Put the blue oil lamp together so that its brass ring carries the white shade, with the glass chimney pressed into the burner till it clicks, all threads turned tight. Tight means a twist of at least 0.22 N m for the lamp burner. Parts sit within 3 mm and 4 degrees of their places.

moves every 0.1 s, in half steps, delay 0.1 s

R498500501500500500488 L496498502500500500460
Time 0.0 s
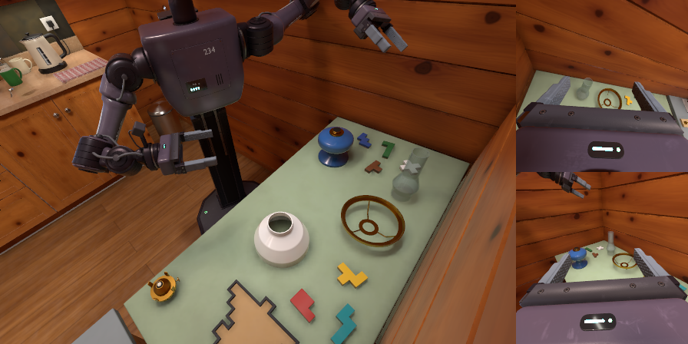C545 R458598370597507522523497403110e347628405 L581570419548550427431471434110e537563538

R495510491497498504500 L492510493502502499460
R488524474494498510500 L481528478508506498460
R481544453493496516500 L472550461514508497500
R476560436489492522500e479444445 L462568448517512498460
R474568428487490526500e476426436 L457578442520514498460
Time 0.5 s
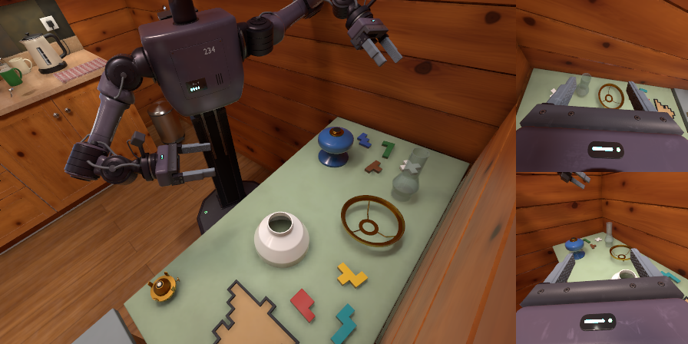C545 R454609358594522526528493404098e344620397 L575583410543557430425479437067e543562532

R472570424485492527500e483422436 L457580442520514496460
R471572427485492527500e497428440 L456580444520514496472
R471570427485492527500e508428441 L457580446521514497500
R473570426485492527500e522430440 L459578445520514496500
R473570426484492529500e536436441 L458578443520514496500
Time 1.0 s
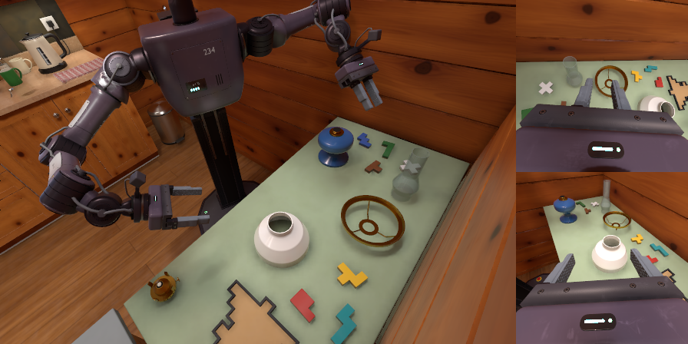C545 R447629337583548528538488408098e344600380 L563606393536569437417494445032e558567510

R479568432485492531500e551444443 L456578444521514497500
R487560439482492530500e557448446 L456580444521514497500
R493546454482490530500e557452458 L459578445520514496500
R494534469483490532500e555456463 L459578445520514496500
R482526480483492532500e538458474 L457578446520514496500e501528402
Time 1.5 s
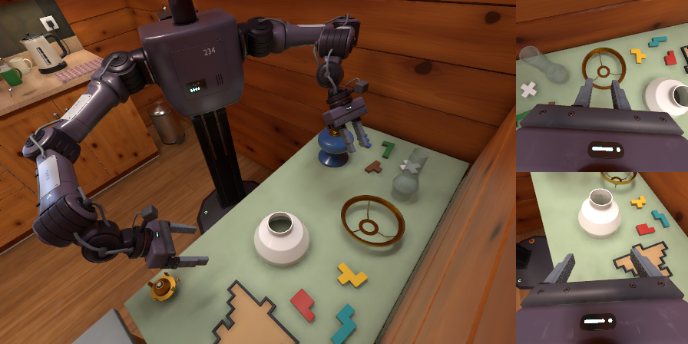C545 R444643323565571526549487414098e358586367 L553626378531579447410506456032e564581480

R464524484482492530500e522460486 L457578446520514496500e494510401
R444526485482490530500e512460489 L458574443519514497500e485512406
R432528485483490532500e508460493 L456578444520514498500e479510407
R426528486483490532500e503460496 L464580447520514496500e470514407
R422528486482490530500e499458498 L475582450520514496500e465524416
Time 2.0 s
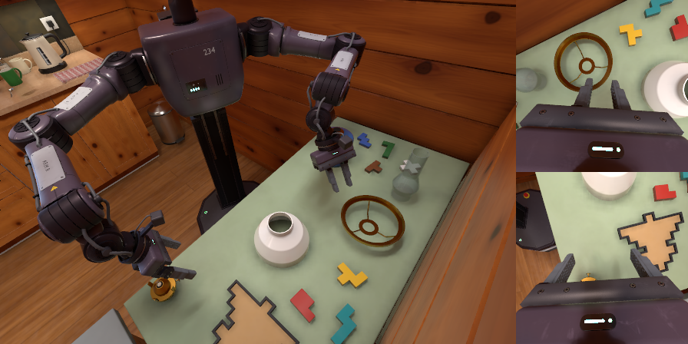C545 R429650318538591518560490421098e359574365 L542649362528587460406517471032e559584455

R422528486484492529500e499454498 L485574460517512498500
R423528488484492529500e504456500 L498556476512510498500
R430534488483490532500e511470496 L506534490506506499500
R442542491483490532500e523488492
R463544495487492526500e526500490
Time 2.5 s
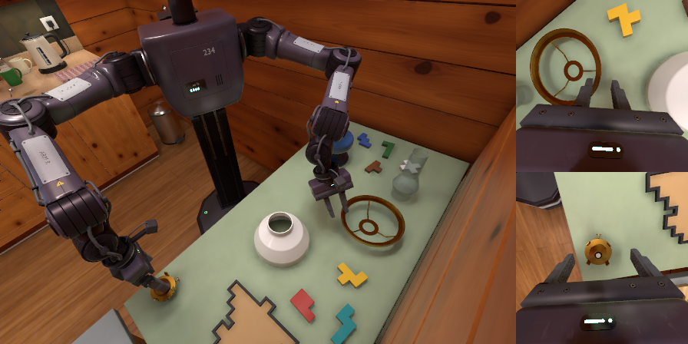C545 R409660314510599505569497427098e359565366 L541662356527591467404521480032e554588445

R483540498490494519500
R494528501493496513500
R498510501
hold
hold
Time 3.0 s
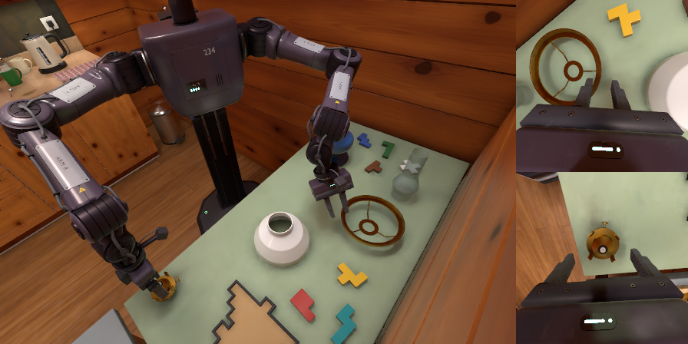C545 R407667313500600500571500430098e362566364 L541662356527590467404521480032e554588445

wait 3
R500498504 L499498503
hold
hold
R499500503 L501500502
R501516502 L505512497
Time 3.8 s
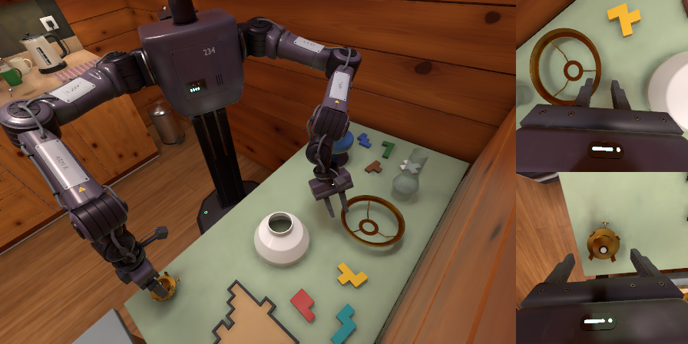C545 R407667313500600500571500430098e362566364 L541662356527590467404521480032e554588445

R501534502 L510528492
R501546502 L511540487
R503552501 L513542486
R501542502 L510536490500500500500
R499528503 L508524493
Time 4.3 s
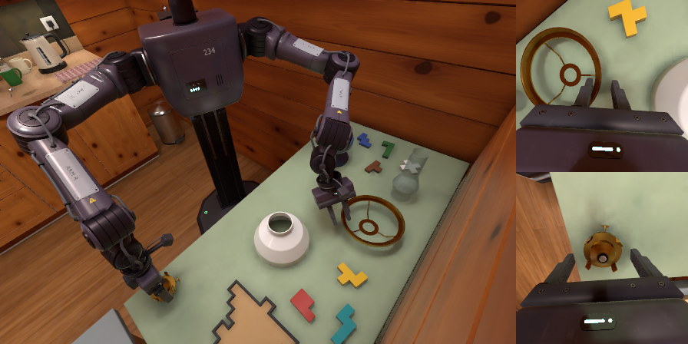C545 R407678313500600500571500430098e365572363 L544672353527591467404521480032e552592444

R499512503 L504510498
R499502503
hold
hold
R499498503500500500460 L501498502500500500468
R499498503500500500460
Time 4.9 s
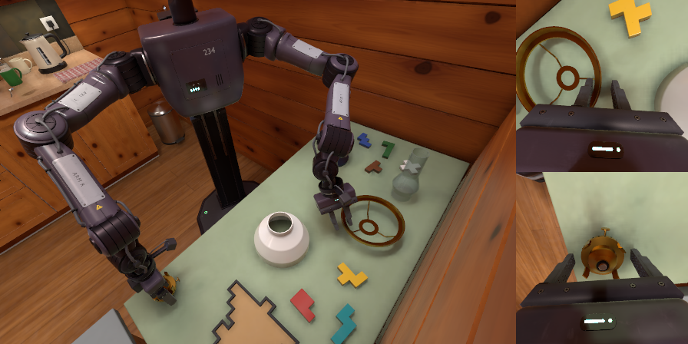C545 R407681313500600500571500430098e366573363 L545674352527591467404521480032e552592443

R499498503500500500460 L499498503
hold
R499498503500500500460
R501498502500500500460
R501498502500500500490
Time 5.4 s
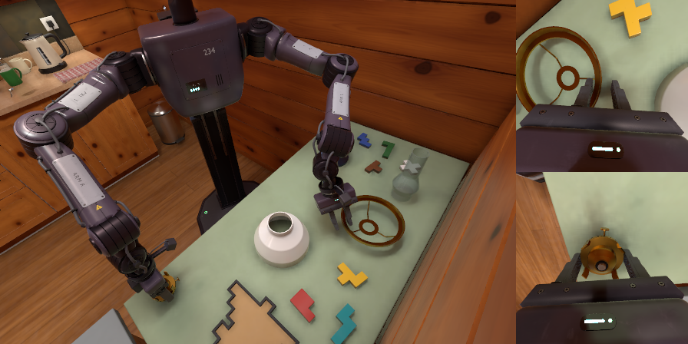C545 R407681313500600500571500430071e366573363 L544674352527591467404521480032e552592443

R499498503500500500490
R499498503500500500490
hold
R499494503 L499494503
R500472504 L496474502
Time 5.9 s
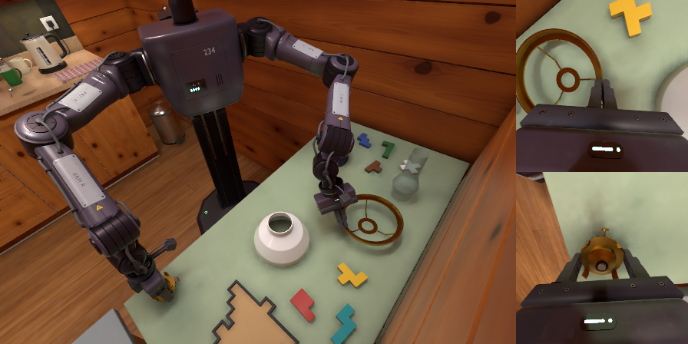C545 R407680313500600501571500430071e366573363 L544674352526591467404521480002e552592443

R499446507 L489450504500504500500
R497420515499504498500 L459436513500516500500
R495402528500506500500 L430434522500526500500
R492396536500506500500 L415436528499532498500
R490398540500506500500e470444521 L412442530500536500500
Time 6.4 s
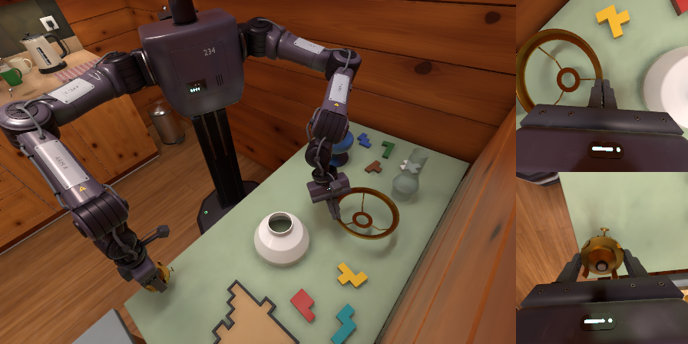C545 R406659318501600500568499427071e356563367 L531658356520591463402521497002e555587445

R488402545500506500500e471444523 L410446531500536500500e503470494
R486402549501508502500e470448528 L411446533500536500500e502448487
R483406553501514502500e472448532 L410448536502538499500e500434484
R481412554500518500500e471454534 L408448537502538499500e497430481
R482430546500516500500e477464529 L408448537500536500500e491434480
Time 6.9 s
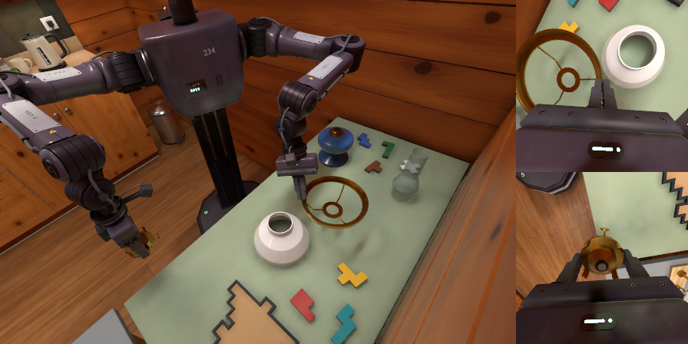C545 R402633331501600499560499420071e345549377 L506644364506591458407521532002e555573443

R485454535503514501500e488474520 L408450537500534500500e488440479
R492476518503510501500e498486508 L409452538500534500500e482448476
Re504494500 L409452538500534500500e478444476
R501498502 L410452540500532500500e474450473
L415456540500528500500e473464472
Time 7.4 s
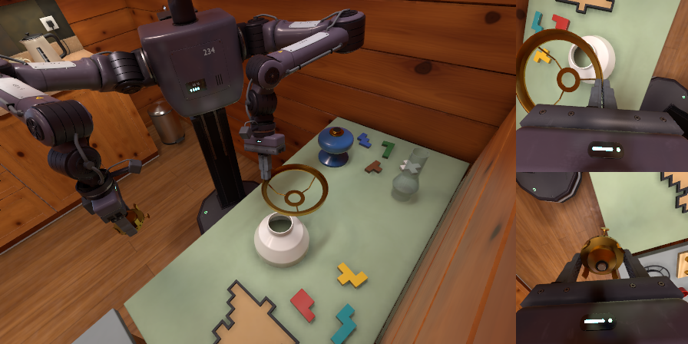C545 R400627335500600500554500416071e343545380 L483632374494591458421521557002e550558437

L430464534500522500500e473464476
L452476524500516500500e476462486
L475488513e487478493
Le496494497
hold
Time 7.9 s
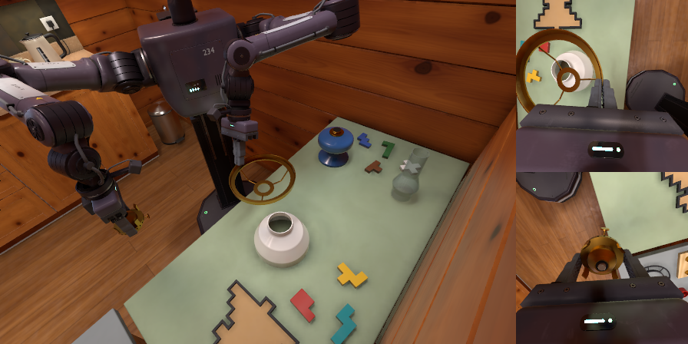C545 R400627335500600500554500416071e343545380 L469625380488591460430521568002e545550433

L504498503
hold
hold
L499498503497502499500
R500496504
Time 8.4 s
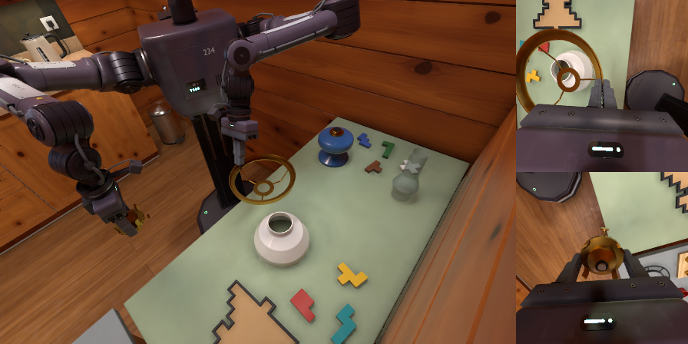C545 R400627335500600500554500416071e343545380 L469625380488591460430521568002e545550433

L502498504500500500500
hold
hold
hold
B501499505
B502498513
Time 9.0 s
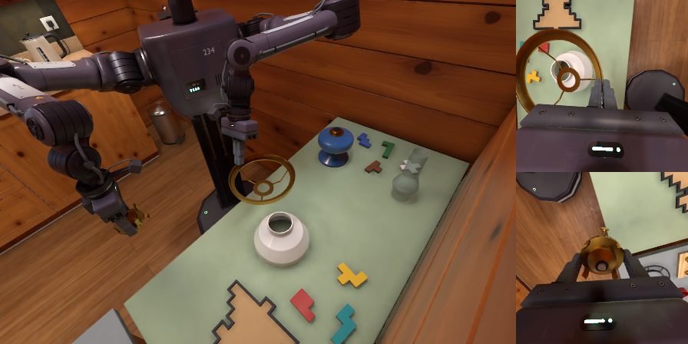C545 R400627335500600500555500416071e343545379 L469625380488591460430521568002e546550434

B503498522
B504497531
B505495540
B506494548
B507494554
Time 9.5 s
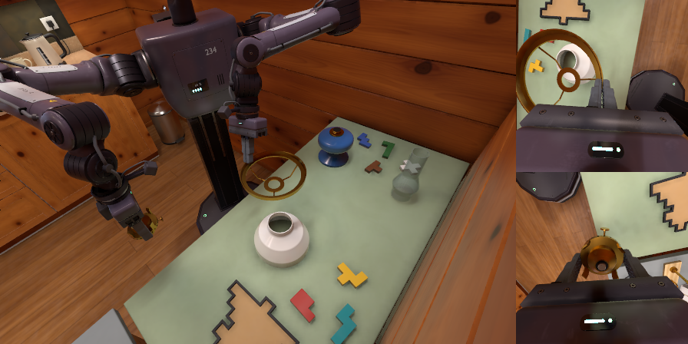C545 R415627330500600500564500423071e355545365 L479625382492591459423521560002e549550446

B508493561
B509493566
L502498504 B509492571
B510492575
B511491578
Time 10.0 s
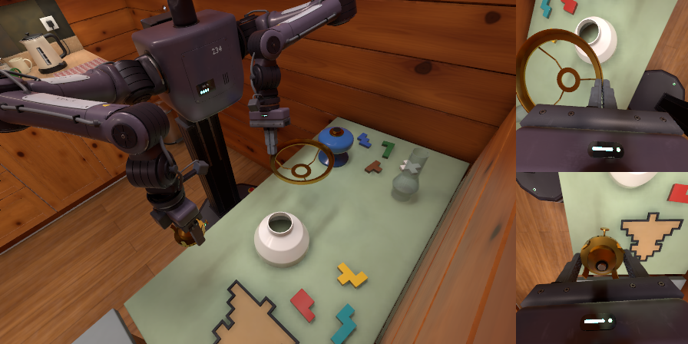C545 R454627325500600501583500444071e384545343 L501625392504591458409521536002e550550471

B511491579
B510491579
B510492579
B510492578
B510492575
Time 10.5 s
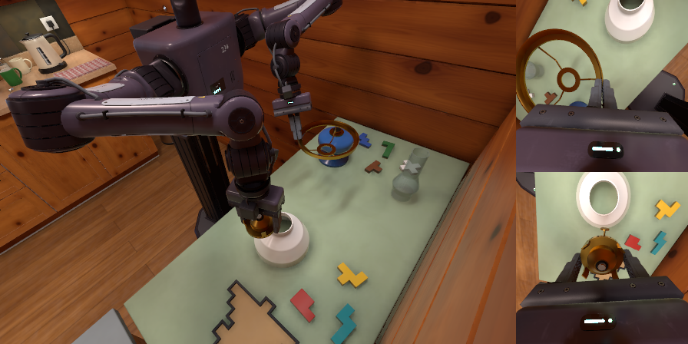C545 R497627331500600500596500472071e424545328 L521625410516591461402521507002e544550500

B510492571
B509492567
B508493561
B507494555
B506495547
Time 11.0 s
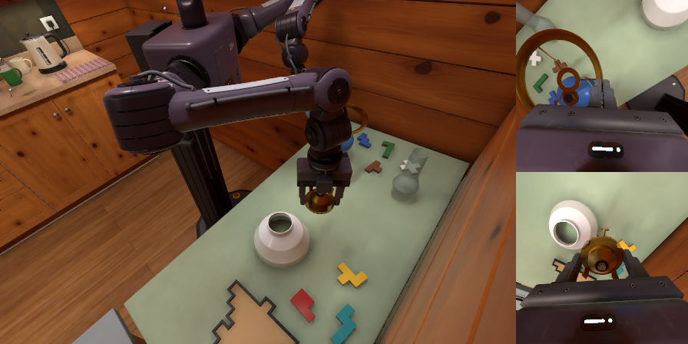C545 R526627344500600500600500494071e459545324 L532625426525591466403521485002e533550521

B505495540
B504496531
B503497523
B502499513
B501499505
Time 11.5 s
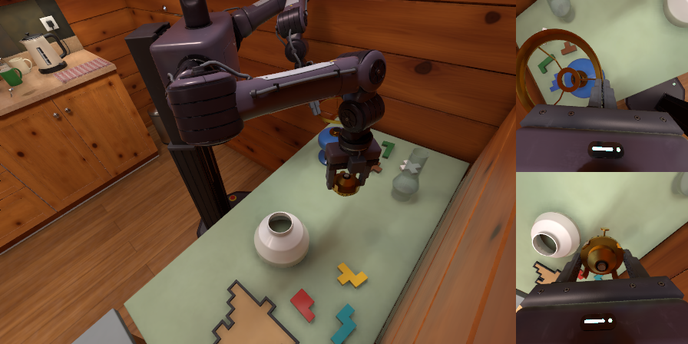C545 R541627355500600500600500507071e474545326 L536625437529591470406521472002e526550529

hold
hold
hold
R499498503
hold
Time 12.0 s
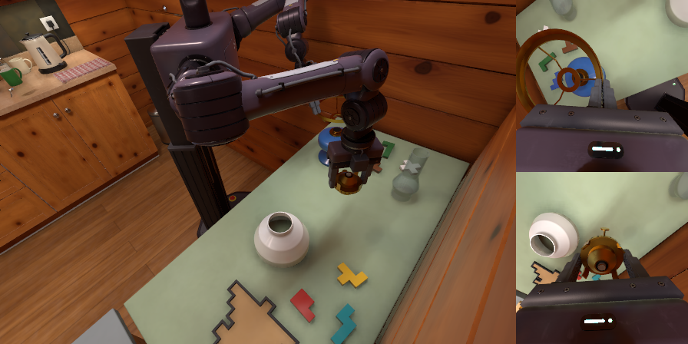C545 R541627354500600500600500507071e475545326 L536625436529591470406521472002e526550529

hold
hold
L496502502
L497522499
L495542496500500500500
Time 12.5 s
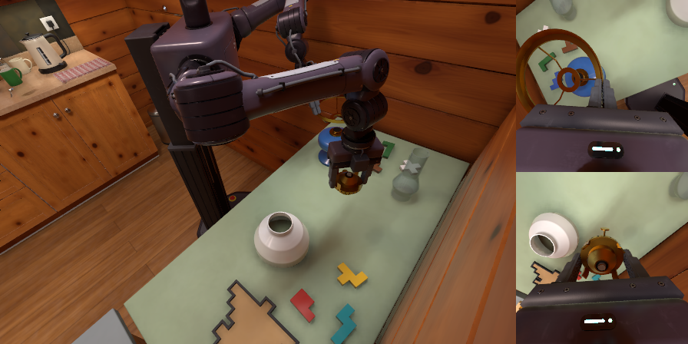C545 R541627355500600500600500507071e475545326 L536629436529591470406521472002e526552529

L495550496
L496548497500500500500
L497534499
L496522502
hold
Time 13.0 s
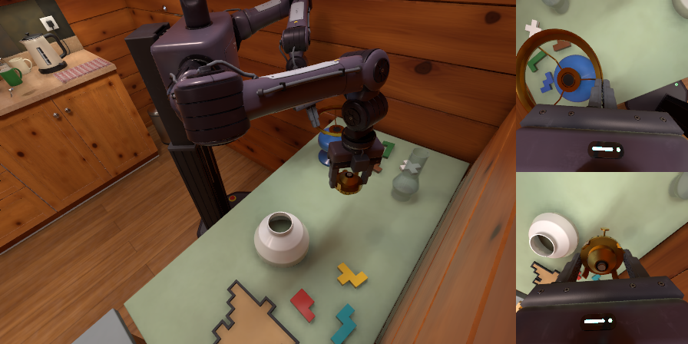C545 R541627355500600500600500507071e475545326 L535639435528591470406520472002e529558526

hold
L499498503
hold
L499500503500500500540
L496500502500500500540
L496498502500500500540
L499496503500500500540
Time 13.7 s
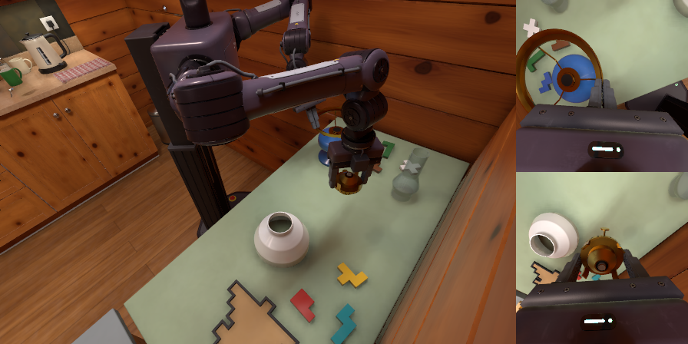C545 R541627355500600500600500507071e475545326 L535639435528591470406520472002e529558526

L499498503500500500540
L497500504500500500540
L496500502500500500540
L498498501499500498538
hold
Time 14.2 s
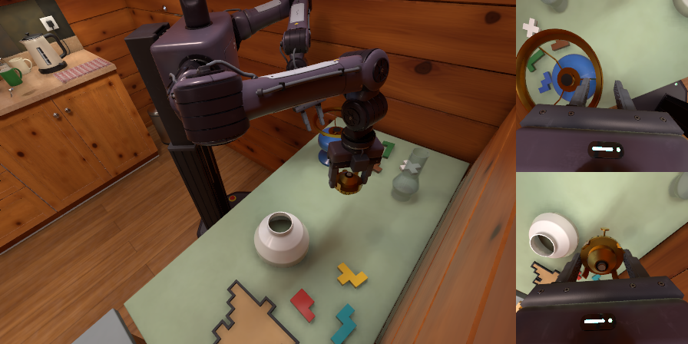C545 R541627355500600500600500507071e475545326 L535639435528591470406520472063e529558527

L497498504500500500500
hold
hold
R498498505 L496496502
R499498528500506500500 L491476509
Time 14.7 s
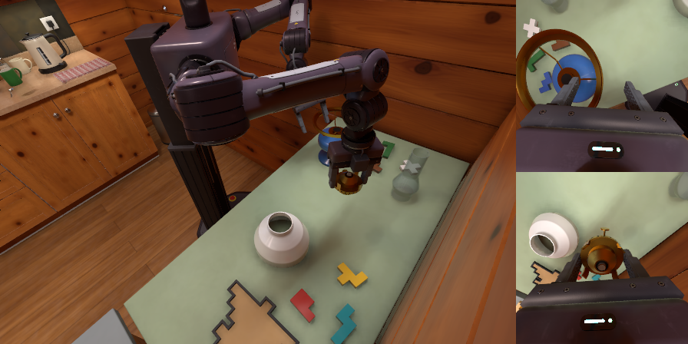C545 R541627355500600500600500506071e475545326 L535638435528591470406520472080e529558527

R500498555500514500500 L488454520
R504498582500522500500 L496442543493500499500
R507498604500528500500e552480537 L512444567488502500500
R507498613499530498500e556466552 L532460583484504500500
R509496612499530498500e556470556 L544480588478504501500
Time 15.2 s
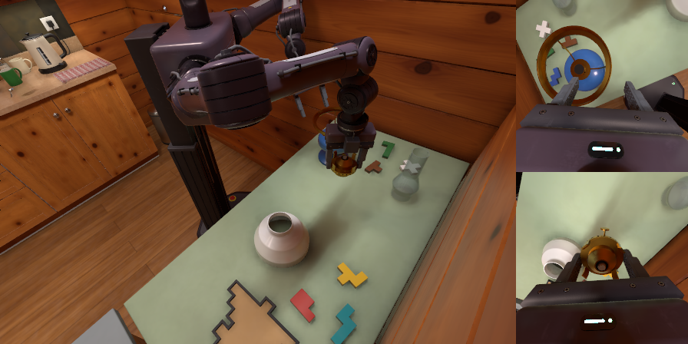C545 R543627377500600500599500486071e486540334 L538626448528588462406518472080e517557548

R510496609502532499500e559484557 L544502588472504499500
R512494605502534499500 L538522582468504499500
R514492604502536499500 L525548566465506499500
R515492601500536500500e550480580 L516570550465506499500
R514494595500536500500e544480581 L513584532467504498500
